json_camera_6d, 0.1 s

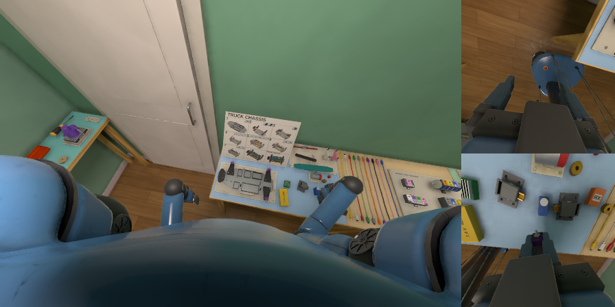R 487 239 814, 0 50 87, 99 -10 5, 21. L -224 247 806, 0 49 87, 99 9 -5, 94. Base. Camera 1727, 0 -50 -87
{"right": {"position": [0.487, 0.239, 0.814], "rotation": [-0.118, -0.862, 0.493, 0.993, -0.104, 0.055], "gripper": 0.021}, "left": {"position": [-0.224, 0.247, 0.806], "rotation": [0.109, -0.864, 0.492, 0.994, 0.095, -0.054], "gripper": 0.094}, "base": [0.000, 0.000, 0.000]}

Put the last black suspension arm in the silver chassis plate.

{"right": {"position": [0.438, 0.226, 0.803], "rotation": [-0.376, -0.805, 0.459, 0.927, -0.326, 0.187], "gripper": 0.000}, "left": {"position": [-0.224, 0.248, 0.806], "rotation": [0.109, -0.864, 0.491, 0.994, 0.094, -0.054], "gripper": 0.094}, "base": [0.000, 0.000, 0.000]}
